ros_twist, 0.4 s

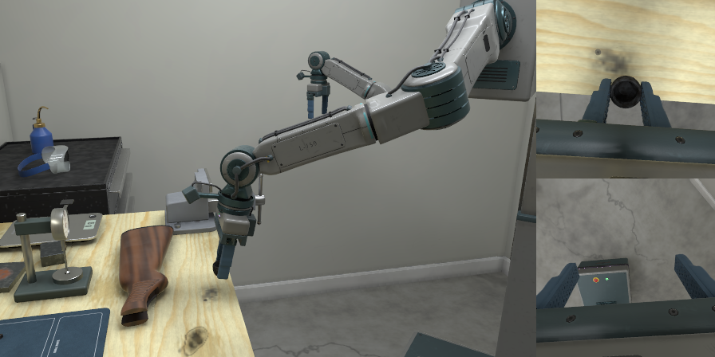R 725 -237 165, 0 0 -100, 0 -100 0, 110. L 389 830 45, 15 15 -98, 70 -71 0, 32. Camera -140 1491 490, 51 -80 -30, -84 -54 0

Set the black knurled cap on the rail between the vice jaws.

right_twist: {linear: {x: 0.000, y: -0.001, z: 0.000}, angular: {x: 0.00, y: 0.00, z: 0.00}}
right_gripper: {position: 0.110}
left_twist: {linear: {x: 0.126, y: -0.173, z: 0.117}, angular: {x: 0.00, y: 0.00, z: 0.00}}
left_gripper: {position: 0.000}
